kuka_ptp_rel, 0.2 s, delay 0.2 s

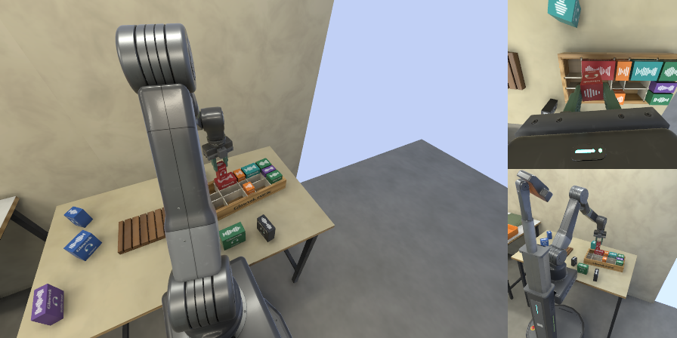R joints 14 40 87 0 53 -25, 525 -185 183, 0 0 -100, 18 -98 0, 37. Torso joints 524. Base. Camera -94 -37 769, 64 -32 -70, -44 -90 0

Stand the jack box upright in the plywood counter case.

PTP_REL {A1 3.46, A2 1.51, A3 -0.35, A4 -0.04, A5 -1.15, A6 -2.27}
GRIP(35.0)
